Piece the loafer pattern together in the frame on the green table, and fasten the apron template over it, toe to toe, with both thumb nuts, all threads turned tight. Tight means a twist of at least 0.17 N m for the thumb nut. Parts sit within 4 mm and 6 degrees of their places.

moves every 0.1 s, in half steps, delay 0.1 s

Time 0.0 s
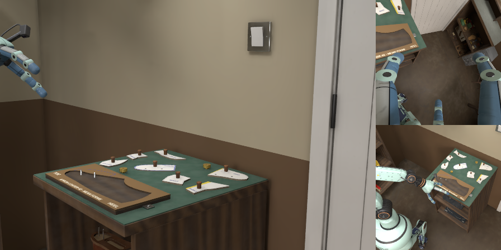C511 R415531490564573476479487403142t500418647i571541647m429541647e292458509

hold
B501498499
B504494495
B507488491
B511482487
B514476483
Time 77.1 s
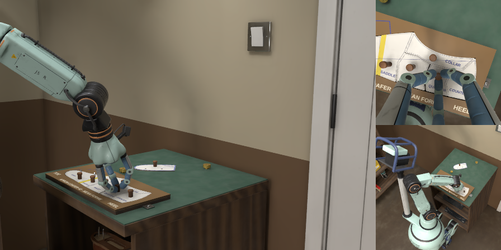C511 R459598533519594529549517414010t500487646i511507646m489507646e373496499

hold
Rt500504498i496497498m504497498
Rt500501499i499499499m502499499
Rt500499500i501501500m499501500
Rt500497500i503502500m497502500
Rt500496500i503502500m496502500
hold
Ri502501500
Rm498501500
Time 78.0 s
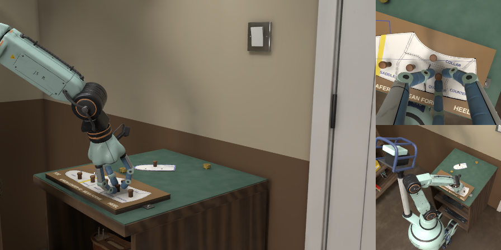C511 R459599533519594530549517414019t500483646i515509646m485509646e373496499

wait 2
R499482499
R500464503m498501500
R505446518500498500500t500499500m499500500
R512440541500494500500
R521458566500492500500t500499501
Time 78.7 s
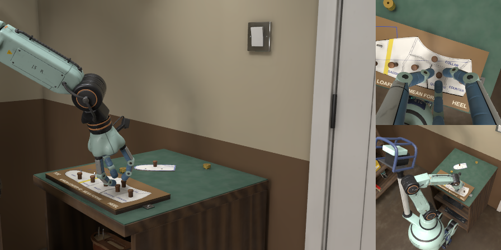C511 R459591535519593530550517415021t500482646i516509646m483510646e370496497

R526482587499490501500
R530498598499488501500i501500500
R530504598500488500500
R530506598503490500500
R530506598503490500500
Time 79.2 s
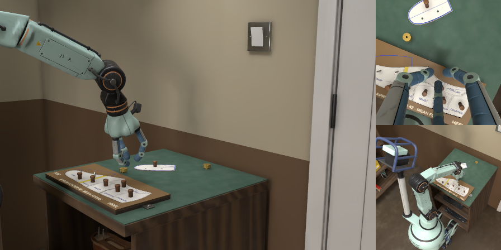C511 R466586558516594530557516420022t500481647i516509646m483510646e386495498

R530506601503488500500
R530506598501488499500
R529508595501490499500
R528510594501490501500
R526514581501490501500
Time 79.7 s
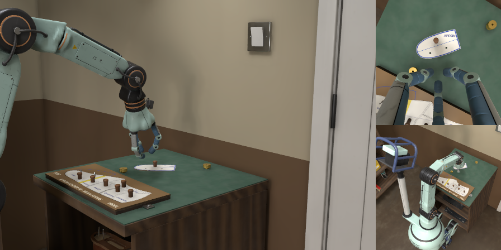C511 R474588584513594531565516426022t500481647i517509646m483510646e404500510

R520520564503492500500
R512524541
R508524521501498499500
R505514507
R501504501
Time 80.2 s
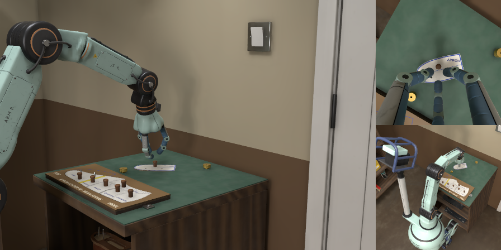C511 R478594600510594532569516430023t500481647i517509646m483510646e414506521

hold
hold
R502508507
R503516514
R504524517
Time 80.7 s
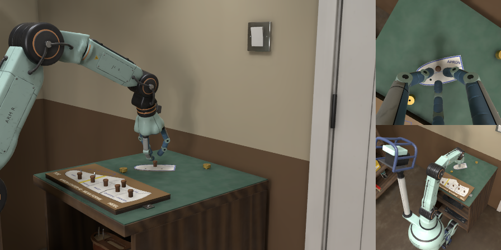C511 R479595601510594532569516430023t500481647i517509646m483510646e414506522

R505528515
R503526508
R502520504
R500510500
hold
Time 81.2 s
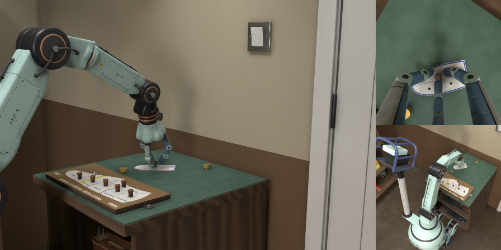C511 R479601603510594532569516430023t500481647i517509646m483510646e417508525

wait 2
Rt500505500i496498501m503498501
hold
Rt500506500i496498500m504498500
Rt500506500i494497500m505497500
Rt500506500i495497500m505497500
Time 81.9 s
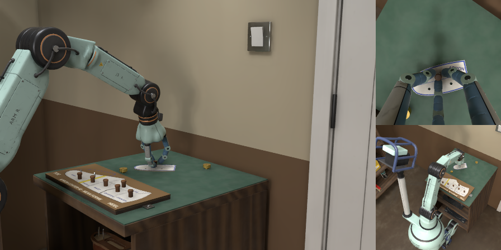C511 R479601603510594532569516430015t500486647i513508647m486508647e417508525

Rt500502499i498499499m502499499
Rt500504497i495497496m506497496
Rt500507496i492495495m508495495
R499492499
R496476499t500506497i493496496
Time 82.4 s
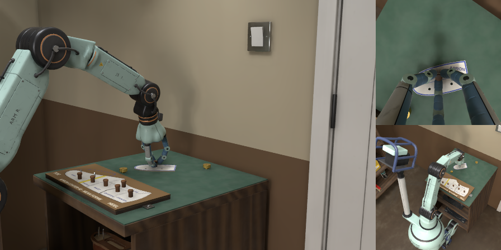C511 R479601603510594532569516430010t500489647i511506647m487507647e417508525

R487456493500502500500
R475436485500510500500
R456440473500516500500
R436460460500520500500
R423480454500524500500
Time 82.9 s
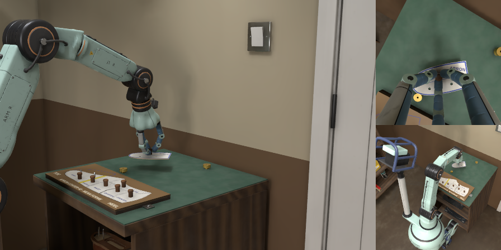C511 R474589600513594532565517425010t500489647i511506646m487507647e410503518

R416490450499524501500
R414496448499524501500
R416498450499524501500
R417498451499524501500
R417498451499524501500
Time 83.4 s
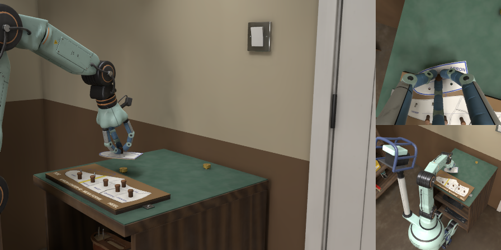C511 R451586587520594529546517413010t500489647i511506646m487507647e395496500

R430506458499520501500
R449520470499516501500
R471530484500510503500
R488530495
R497522500499500501500
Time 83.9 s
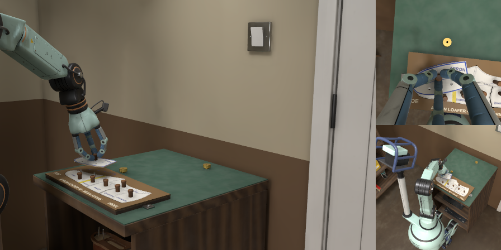C511 R435590577524594525531517406010t500489647i511506646m487507647e391495487

R500510500
hold
hold
R499506504497496503500
R497514506497494506500
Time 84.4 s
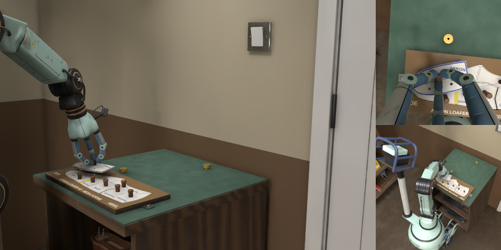C511 R435592577523594524531517406010t500489647i511506646m487507647e391495488

R499512504
R499504501
hold
hold
R500500500497500500500
hold
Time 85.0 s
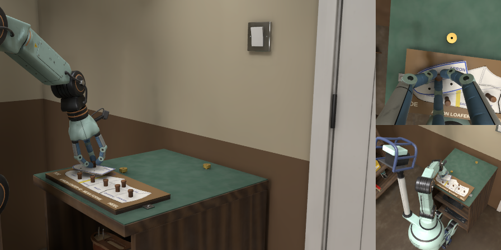C511 R434594578520595524533516407010t500489647i511506646m487507647e392495490

R500502500
R500506500
R500508500
R500508500
R500506500
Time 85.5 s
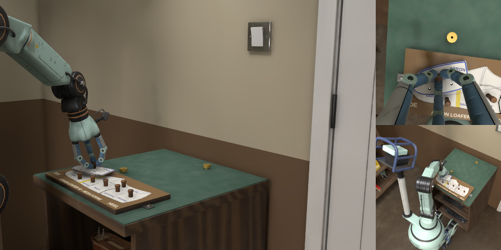C511 R434596578520595523533515407010t500489647i511506646m487507647e393496491

hold
hold
hold
R500506500
R500510500
R500508500499500501500
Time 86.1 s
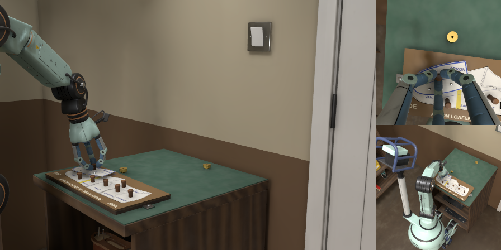C511 R434597578520595523533515407010t500489647i511506646m487507647e393496492

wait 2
Rt500504498i495497498m506496497
Rt500501499i498499499m502499499
Rt500499500i501501500m499501500
Rt500497500i503502500m497502500
Rt500495500i504502500m496502500
Rt500494500i505503500m496502500
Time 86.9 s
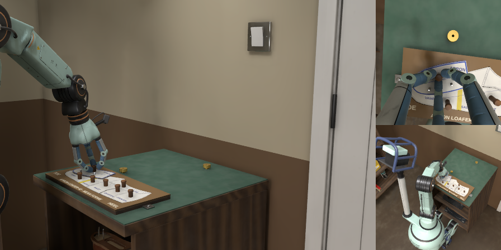C511 R434598578520596522533515407016t500485647i514508647m485509647e393496493

Ri503502500m499501500
hold
hold
hold
R500482500t500495500i504502500m496502500
R500466500500494500500
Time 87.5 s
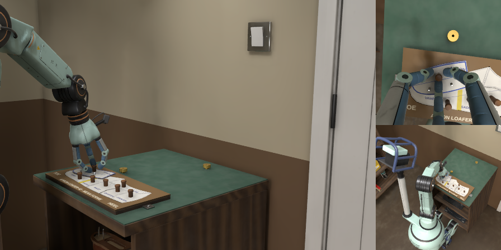C511 R434598578520596522533515407023t500481647i517510647m483510647e393496493

R503460500493468496500
R506464503484440491500
R513472509480424487500
R519480512480416487500
R523488513478412488500
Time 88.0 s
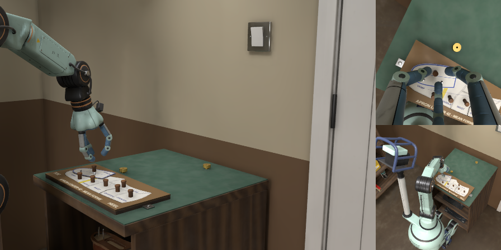C511 R436588579517597520572501431032t500476647i520512647m480512647e392495492

R526494513480410490500
R527498514481410491500
R527500514481408491500
R526502516483408492500
R527504514484410494500
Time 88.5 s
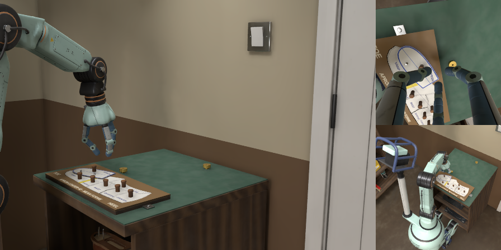C511 R443587582511598513599487511032t500476647i520512647m480512647e396496500

R527506514486410495500
R527506514486410495500
R526508516487408496500
R525510515489410498500
R525512515489408498500
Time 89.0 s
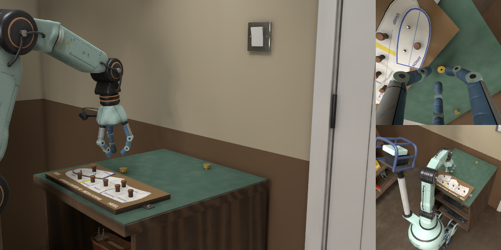C511 R450589586506600507555490583032t500476647i520512647m480512647e402499510

R523512513489408500500
R522518512490410502500
R516522509493412502500
R509524505493430502500
R504522501496452502500
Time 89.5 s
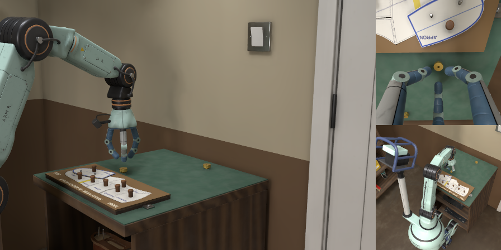C511 R456594589501600501475499597032t500476647i520512647m480512647e408503519

R501514501499476501500
hold
hold
R494514497
R490528496
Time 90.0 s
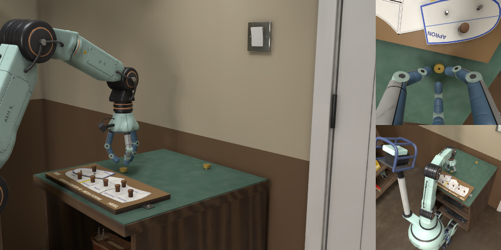C511 R456596589500600500460500592032t500476647i520512647m480512647e409504521

R493528499
R497524500
R500516500
hold
hold
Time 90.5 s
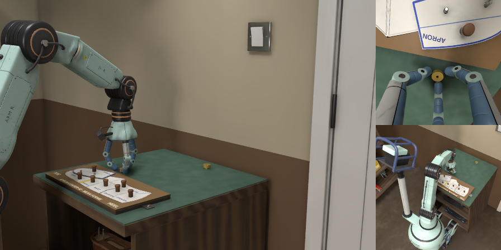C511 R455603589500600500460500592032t500476647i520512647m480512647e410505522

hold
Rt500505500i496497500m505497500
hold
Rt500505500i495497500m505497500
Rt500505500i495497500m505497500
Rt500500499i495498500m501499499
